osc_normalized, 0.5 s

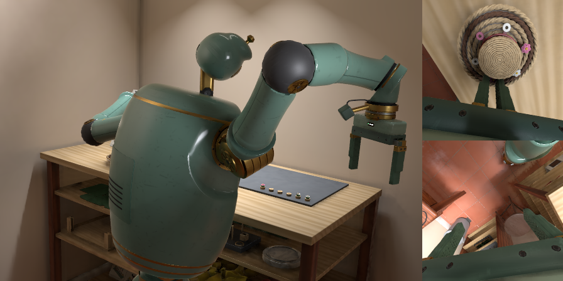R 324 -422 278, 0 0 -100, 0 100 0, 110. L 127 702 57, -1 0 -100, 99 -14 0, 13. Base. Camera -490 -1164 565, 46 86 -22, 88 -47 5

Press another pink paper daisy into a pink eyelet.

[0.000, 0.000, 0.000, 0.000, 0.000, 0.000, -1.00, 0.000, 0.001, -0.013, 0.000, 0.000, 0.000, 0.99, 0.000, 0.000, 0.000]
